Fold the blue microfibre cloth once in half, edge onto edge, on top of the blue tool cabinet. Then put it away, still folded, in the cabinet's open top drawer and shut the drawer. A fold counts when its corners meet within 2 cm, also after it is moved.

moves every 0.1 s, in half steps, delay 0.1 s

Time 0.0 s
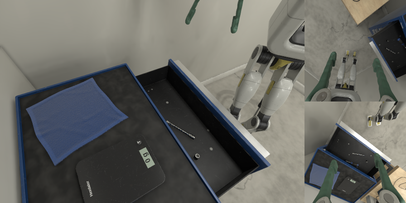C552 R549560371500600500597500474124e544461442 L648558295500600500404500526124e718474310

hold
R500508500 L500508500
R500524500501500499500e490530493 L500526500503500500500e499524489
R499540499503500500500e485554492 L500544497e501542482
R500550497e486566495 L500560497501500499500e500556476
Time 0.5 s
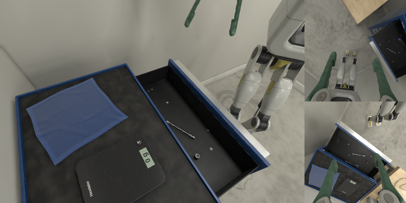C552 R549564371500600501597500474124e542464442 L648562295500600501404500526124e718476309

R500548497e489562501 L497554497501500499500e498550482
R500544503e493556502 L499556499504500498500e496552483
R500536503e496552504 L500560500506500500500e495556482
R500534500e496552504 L500566500507500498500e496560480
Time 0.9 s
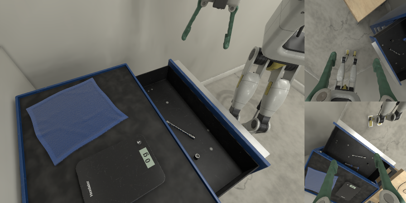C552 R549574371500600501597500474124e540478441 L647575295501600504404500526124e717488304

R501532499e497550506 L501562499e494558483
R500522500499500499500e503542508 L500544500504500498500e497546489
R500506500497500500500e503522508 L500518500
Re500504503
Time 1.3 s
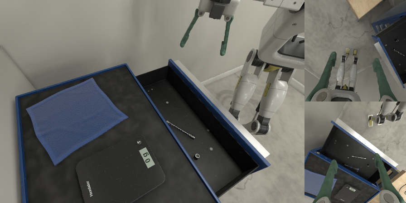C552 R549580371500600500596500474124e539489442 L648587294502600508404500526124e717500301

hold
hold
hold
R460514499502472504489e514482497
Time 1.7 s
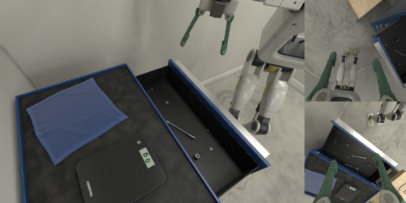C552 R549580371500600499597500474124e540489443 L648586294502600507404500526124e717501301

R421526498500444508477e528462493
R405528497499436510500e527464492
R402528497499434510472e508486494
R401530496498432511500e500496492
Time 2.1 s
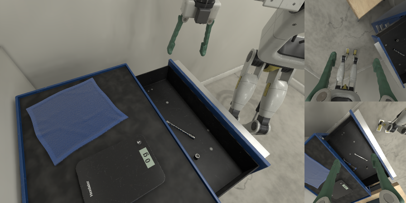C552 R533585370495600499599505513098e544483441 L648586294502600507404500526124e717501301

R399530495498432511487e495504493
R401530496499432513500e488512495
R404530496499432513500e483518495
R401530493499432513490e483518492
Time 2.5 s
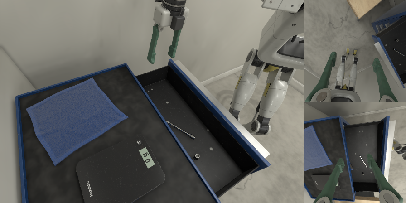C552 R512591369490599494579512560078e542484439 L648586294502600507404500526124e717501301

R398530493499430513500
R396532495502428513491
R396532495506428514500
R396532495508430515493
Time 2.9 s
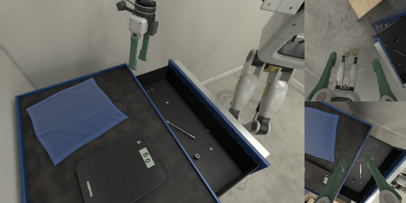C552 R490598368487598489536515592062e538489435 L648586294502600507404500526124e717501301

R396530495508430515500
R396532495508430515494
R396532495508430515500
R396530495508430515493
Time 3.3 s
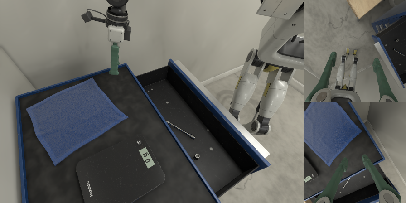C552 R467605367484598487483510598049e533494424 L648587294502600507404500526124e717501301

R398530493506432514500
R411528494505440513497
R435520497503454511500
R459512498503472508500
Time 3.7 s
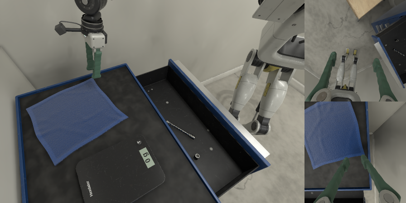C552 R447611366482597484440502580040e527503411 L647587294502600507404500526124e717501301

R480504498500488506500
R494500497499496501500
R500500500
hold
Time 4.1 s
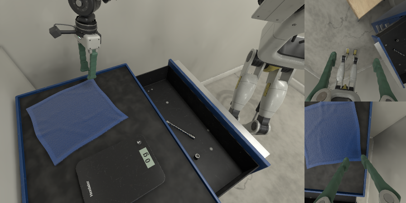C552 R443612366482597483432500574040e526507408 L648587294502600507404500526124e717501301

R500502500
hold
R501510499
R504532493499500501500
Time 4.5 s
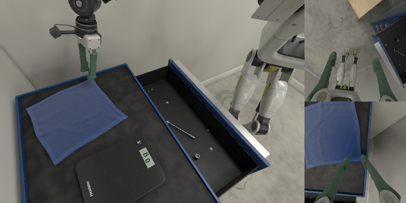C552 R443612366481597483433500574040e526507408 L648587294502600508404500526124e717501301

R505548488
R504548490
R501540496
R501530499
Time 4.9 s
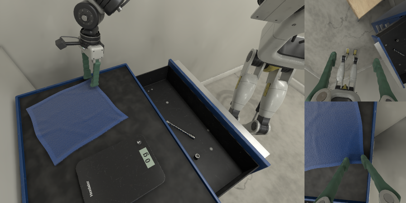C552 R444622364481597483433500574040e524512408 L647587294502600508404500526124e717501301

R503520500499500501489
R507510495
R508510491500500500490
R508512491501500499490
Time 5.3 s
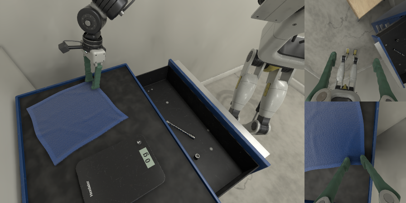C552 R445624363480596482432500574031e524513407 L648586295502600507404500526124e717501301

R509510490501500499490
R514510488499500499490
R511508491500500500490
R507508495500500500491
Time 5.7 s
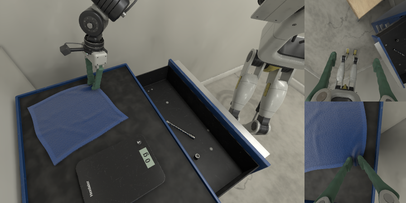C552 R447624361480596482433499574016e524512407 L648587294502600508404500526124e716501301

R501508499501500499494
R500506500500500497495
hold
R500506503500500500500
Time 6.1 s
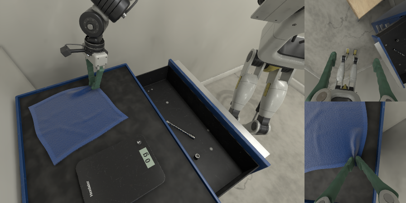C552 R447625360481597483433500574004e524512406 L648587294502600508404500526124e717501301

hold
R501506501500500500490
hold
hold
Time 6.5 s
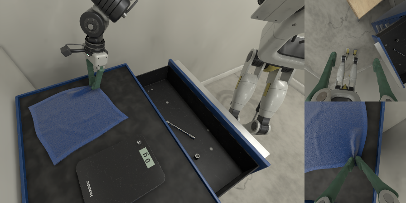C552 R447625360480596482432500574004e524512406 L648587294502600508404500526124e717501301

R507470495
R512434487
R520418475
R531426469
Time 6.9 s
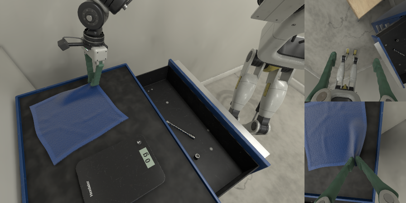C552 R449616358480596482432500574004e526507407 L647587294502600508404500526124e716501301

R539438457
R545454451
R550476443
R553496440
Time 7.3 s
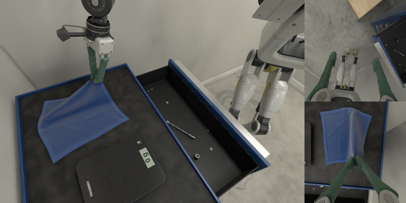C552 R458603348480596482433499574004e531497405 L648587294502600508404500526124e716501301

R551520441
R547536448
R531538463
R517530478
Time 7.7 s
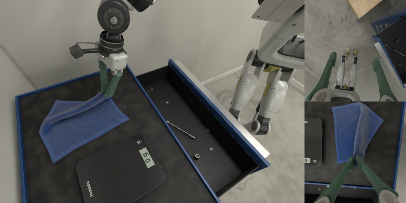C552 R469608336480597483433499574004e533496398 L648587294502600508404500526124e716501301

R509516490
R504506496
hold
hold
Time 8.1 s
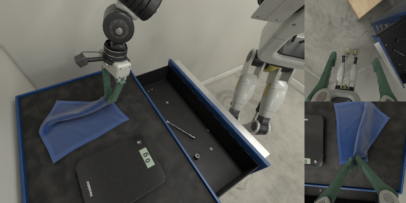C552 R471611334480596482432500574004e532497396 L648587294502600507404500526124e717501301

hold
R508516497500506500500
R517530491500510500500
R515534489500508500500
R511530491500506500500 L500500500
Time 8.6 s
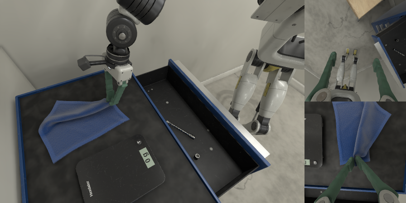C552 R472615333480596483435500576004e532499395 L648587295502600507404500526124e717501301

R508530494
R504526496500502500531
R501516499
hold
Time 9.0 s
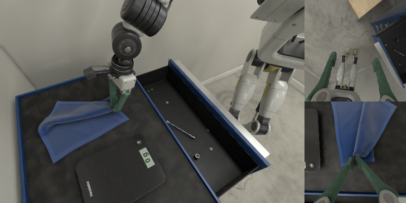C552 R474621332479597484438499578004e531502393 L648587295502600507404500526124e717501301

hold
hold
hold
R500498500
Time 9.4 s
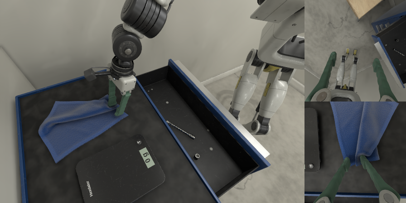C552 R474622332479597484438500578035e531502392 L648587295502600508404500526124e717501301

R500482500
R497462500500500500504
R477448501
R455448502500498500504
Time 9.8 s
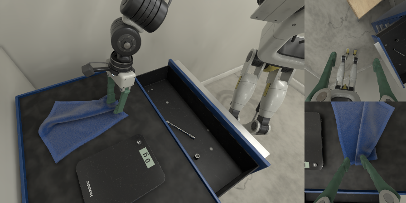C552 R473616331479596484438500578039e532500394 L648587294502600508404500526124e717501301

R434464502496498504500
R418484504492498509500
R407496504491496510500
R402500503491494513500
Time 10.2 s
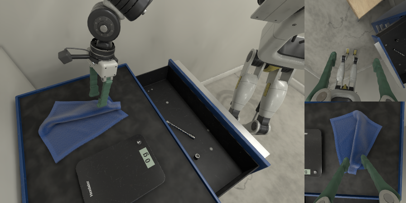C552 R458609332476595480436500577040e531501394 L648587294502600508404500526124e717501301

R404502504489496515500
R402502503488496513500
R402502503488496513500
R405504503489496515500
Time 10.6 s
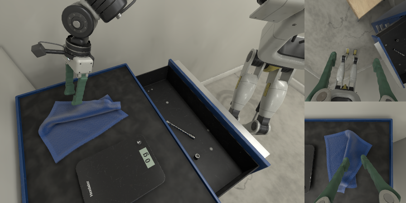C552 R436609333469591472433500575040e527512393 L648587295502600507404500526124e717501301

R426502500492496512500
R450502501493498507500
R474500498
R490500502497500503500
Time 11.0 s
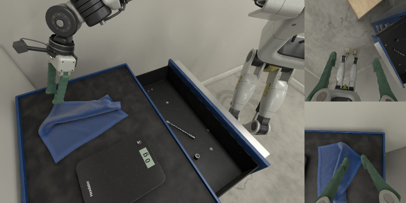C552 R422610333464587467432500573040e524526391 L647587294502600507404500526124e717501301

hold
hold
hold
R499526499500496500500
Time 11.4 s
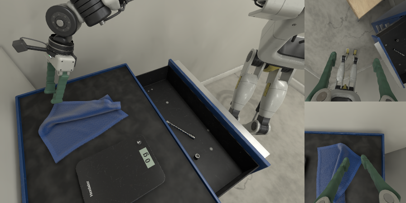C552 R422610334463586466432500573040e523527391 L648587295502600507404500526124e717501301

R497552500500492500500
R499558501500490500500
R499550499500492500500
R500538500
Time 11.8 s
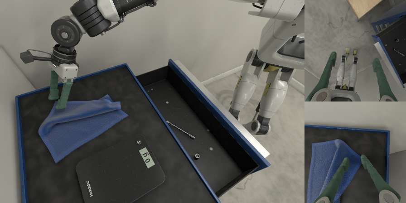C552 R422620334465587464428500569040e522534390 L647587294502600507404500526124e717501301

R501528501500500500489
R504514498
R508514494500500500490
R508514491
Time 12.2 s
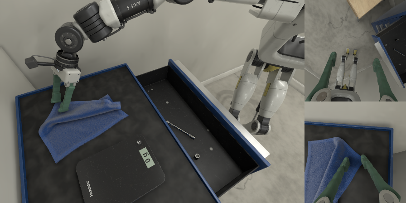C552 R422623333465586463427500569037e522539390 L648586295502600507404500526124e717501301

R507512493501500499490
R511512491501500499490
R514512488501500499490
R511512491501500499490
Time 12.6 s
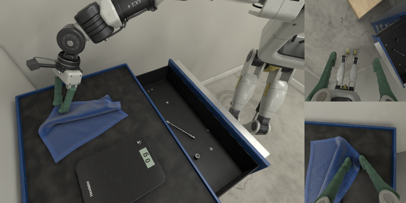C552 R424623331465586463427500569023e522536390 L648587295502600508404500526124e717501301

R504510498501500499490
R503510500501500499491
R500510500500500500495
hold
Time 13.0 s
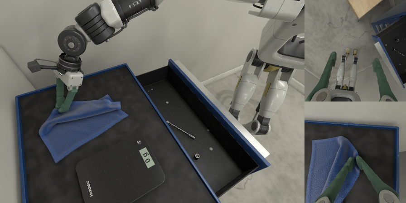C552 R425624330465586463427500569005e523535389 L648587295502600508404500526124e717501301

R500508503
hold
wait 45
R503482494500506497500
R506456484498514496500
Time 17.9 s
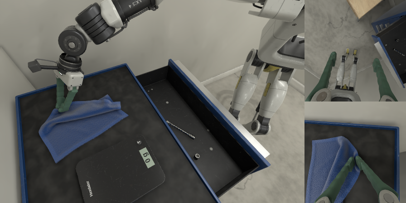C552 R425624330465586463427500569004e522535390 L648586295502600508404500526124e717501301

R509442473494520495500
R513444465494522495500
R515456457493526493500
R517468445491530492500
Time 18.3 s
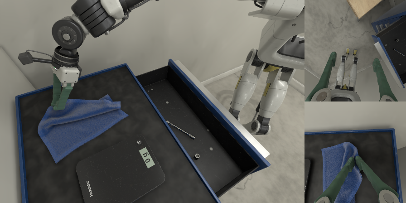C552 R427613325464586465437505577004e524527387 L648586295502600508404500526124e716501301

R517484440491534492500
R518496435491534492500
R520508437491530492500
R519516441493528493500
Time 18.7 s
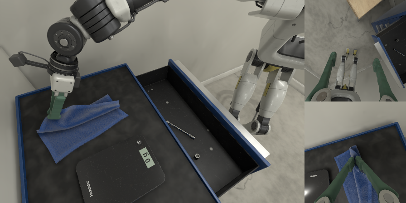C552 R431609312461586468458515590004e528527378 L648587295502600507404500526124e716501301

R516522447493526493500
R515528448494522495500
R511530458494516497500
R510530466496510499500
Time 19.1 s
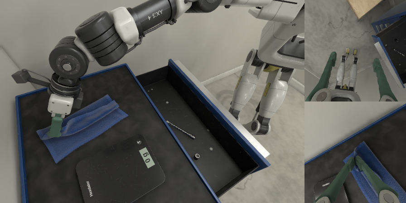C552 R435613300459587471477521595004e533537366 L648586295502600507404500526124e717501301

R507528474497508497500e517558475
R507528477499506499531e515560481
R502518486
R501508493
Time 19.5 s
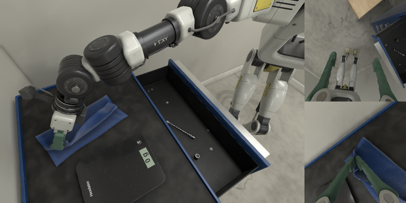C552 R437620294459587472484524596004e537549360 L648586295502600507404500526124e717501301

hold
hold
hold
R499498501
